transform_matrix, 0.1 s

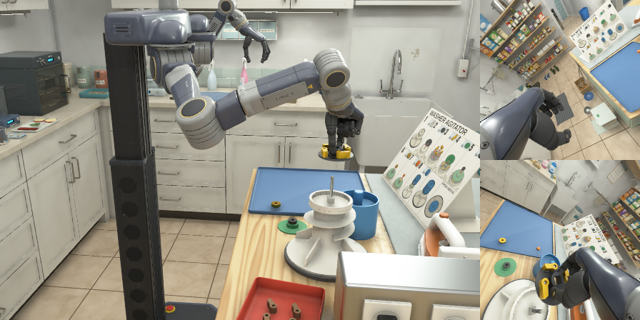R 518 -340 289, 0 0 -100, 47 88 0, 16, tips 14 25 124, 15 67 125, 6 45 63, -10 43 56, -22 41 51. L 281 417 407, 0 1 -100, -100 0 0, 40, tips 15 -19 124, 21 -74 125, 4 -75 125, -12 -75 122, -27 -77 109. Base. Camera 360 -1412 635, -7 94 -34, 100 8 0
right matrix: -0.885 0.466 -0.001 0.518 0.466 0.885 0.002 -0.340 0.001 0.001 -1.000 0.289; gripper: 0.016; thumb: 0.014 0.025 0.124; index: 0.015 0.067 0.125; middle: 0.006 0.045 0.063; ring: -0.010 0.043 0.056; little: -0.022 0.041 0.051
left matrix: -0.001 -1.000 0.002 0.281 -1.000 0.001 0.005 0.417 -0.005 -0.002 -1.000 0.407; gripper: 0.040; thumb: 0.015 -0.019 0.124; index: 0.021 -0.074 0.125; middle: 0.004 -0.075 0.125; ring: -0.012 -0.075 0.122; little: -0.027 -0.077 0.109
base: 0.000 0.000 0.000

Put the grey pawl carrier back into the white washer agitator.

right matrix: -0.885 0.465 -0.001 0.518 0.465 0.885 -0.001 -0.338 0.000 -0.001 -1.000 0.290; gripper: 0.001; thumb: 0.015 0.039 0.120; index: 0.017 0.054 0.121; ring: -0.010 0.043 0.055; little: -0.021 0.041 0.051
left matrix: -0.001 -1.000 0.002 0.281 -1.000 0.001 0.003 0.418 -0.003 -0.002 -1.000 0.407; index: 0.021 -0.073 0.125; little: -0.027 -0.078 0.109
base: -0.002 -0.033 -0.020
